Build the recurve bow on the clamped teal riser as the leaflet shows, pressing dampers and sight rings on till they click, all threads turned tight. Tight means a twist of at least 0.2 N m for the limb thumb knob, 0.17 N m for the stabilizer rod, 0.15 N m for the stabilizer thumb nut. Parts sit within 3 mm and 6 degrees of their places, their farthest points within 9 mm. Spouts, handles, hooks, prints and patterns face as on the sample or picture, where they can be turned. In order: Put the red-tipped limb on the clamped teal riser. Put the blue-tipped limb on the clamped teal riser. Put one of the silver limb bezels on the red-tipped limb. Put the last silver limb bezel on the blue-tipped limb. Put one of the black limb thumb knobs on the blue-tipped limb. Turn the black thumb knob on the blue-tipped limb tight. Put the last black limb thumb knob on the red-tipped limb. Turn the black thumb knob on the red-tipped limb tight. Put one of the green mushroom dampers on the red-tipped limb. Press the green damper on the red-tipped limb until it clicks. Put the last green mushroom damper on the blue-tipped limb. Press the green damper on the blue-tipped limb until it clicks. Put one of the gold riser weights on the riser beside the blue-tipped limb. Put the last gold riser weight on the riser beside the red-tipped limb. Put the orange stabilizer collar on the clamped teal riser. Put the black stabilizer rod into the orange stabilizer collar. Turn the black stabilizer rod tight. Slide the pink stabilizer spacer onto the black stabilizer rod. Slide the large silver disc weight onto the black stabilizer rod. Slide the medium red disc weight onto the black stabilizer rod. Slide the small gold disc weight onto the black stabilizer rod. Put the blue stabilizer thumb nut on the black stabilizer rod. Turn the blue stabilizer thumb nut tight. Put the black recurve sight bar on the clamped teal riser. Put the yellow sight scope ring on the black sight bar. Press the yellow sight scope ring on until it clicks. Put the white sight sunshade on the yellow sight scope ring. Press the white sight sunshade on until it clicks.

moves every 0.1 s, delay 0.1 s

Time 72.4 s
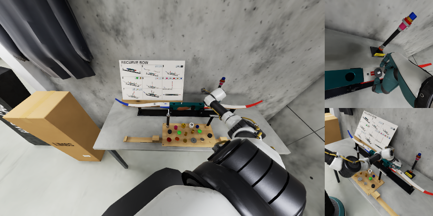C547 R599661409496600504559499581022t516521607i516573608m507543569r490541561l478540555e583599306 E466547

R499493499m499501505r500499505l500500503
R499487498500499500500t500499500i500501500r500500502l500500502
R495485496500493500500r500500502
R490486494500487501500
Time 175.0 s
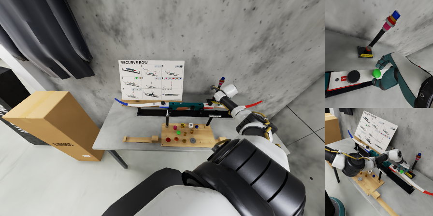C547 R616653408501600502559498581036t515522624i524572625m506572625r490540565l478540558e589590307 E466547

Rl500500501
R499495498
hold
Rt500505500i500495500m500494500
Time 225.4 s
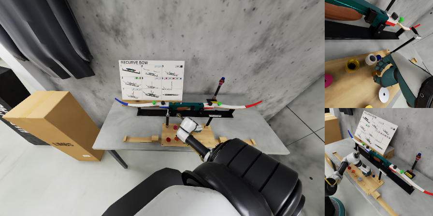C547 R556681360500600500580500560015t515531624i524561625m506561625r490541566l479539560e571625272 E466547

R499497499t501509497i500497499r500500497l501501497
R499493499t500510497m500495498r500500497
R500486500l500500498
R502474504500499500500i499496499r500500497l500500498
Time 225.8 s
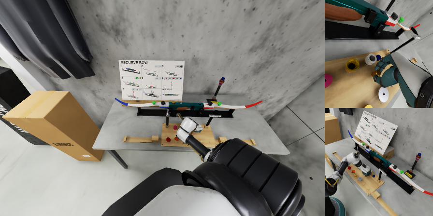C547 R556680359500600500580500560013t516532624i524560625m506561625r490541562l479540556e572625272 E466547

R505463509500498500500t500509498l500500498
R510457520500495499500t500510497r500501497l500501498
R514457531500493499500t500512496i499495498m500493497l500501498
R516461541500492499500t500514496i499494498r500501498l500501498
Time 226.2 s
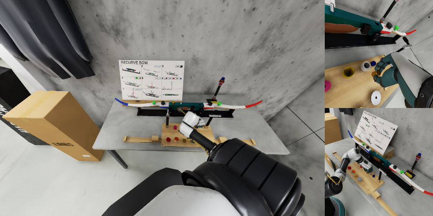C547 R558668364500600500578500562013t515532624i524560625m506561625r490541559l478540553e581618278 E466547

R517466546500492500500t500513496m500492497r500501498
R517471549500492500500l500501499
R518475550501492499500r500501499
R518479551501492499500
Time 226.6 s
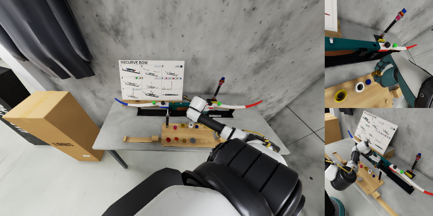C547 R565654381501600500570500571013t515533624i524560625m507561625r490542556l478541551e590602294 E466547

R519482550501492500500
R517488547501493500500
R515494540501494499500
R508502526501496499500
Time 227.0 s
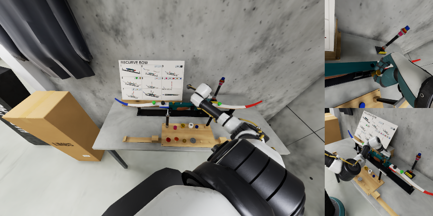C547 R574647402501600500562499578013t515533624i524560625m507561625r490543556l478542551e583601304 E466547

R504507512
R500506502501499500500
R499501499
hold
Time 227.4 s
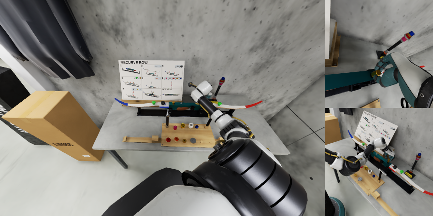C547 R576649409501600501559499581013t515533624i524560625m507561625r490543556l478542551e577604308 E466547

hold
hold
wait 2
R500498498
hold
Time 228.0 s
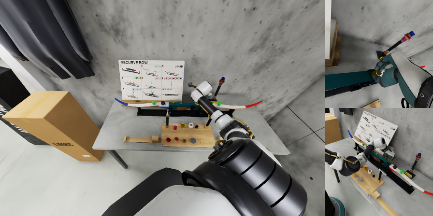C547 R576649409501600501559498581013t515533624i524560625m507561625r490543556l478542551e577604308 E466547

hold
R499498498
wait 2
R499501499
R500504500
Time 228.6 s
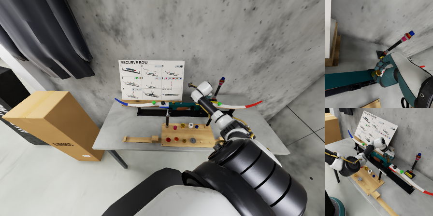C547 R576650409501600501559498581013t515533624i524560625m507561625r490543556l478542551e577604308 E466547

R499506499
R499505499
R499504499501500499500
R500504499
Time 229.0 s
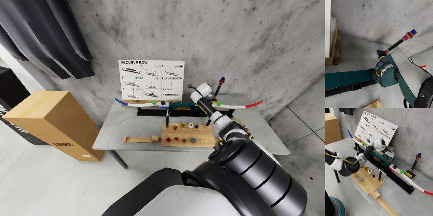C547 R576652409501600501559498581013t515533624i524560625m507561625r490543556l478542551e576605308 E466547

hold
hold
Rt499512496m499491496
hold
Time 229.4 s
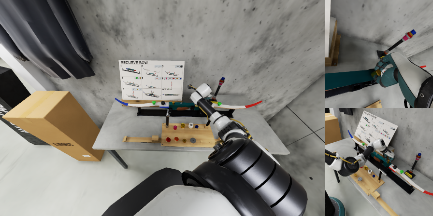C547 R577653410502600502559497581012t515533624i524560625m507561626r490543556l478542551e575605308 E466547

hold
R498499498
R498495498
R499492498
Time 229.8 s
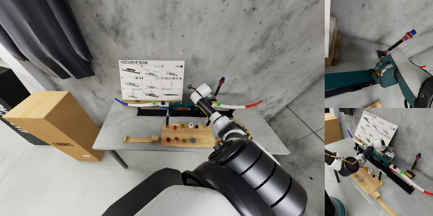C547 R576652410502600502559497581012t514533623i524560625m506561626r490543556l478542551e575605308 E466547

R499489499
R499490499500500500500
hold
hold
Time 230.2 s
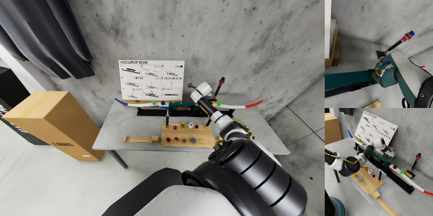C547 R576650409502600502559497581012t514533624i524560625m506561626r490543556l478542551e577604308 E466547

hold
R500501500
R500504500
R499506499
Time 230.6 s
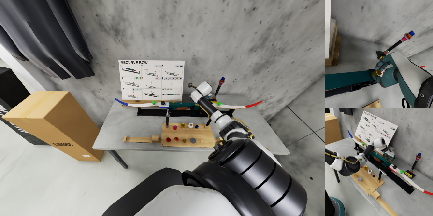C547 R576651410502600502559498581012t514533624i524560625m506561626r490543556l478542551e576604308 E466547

R499505499
R499504499
R499503499
R499503499
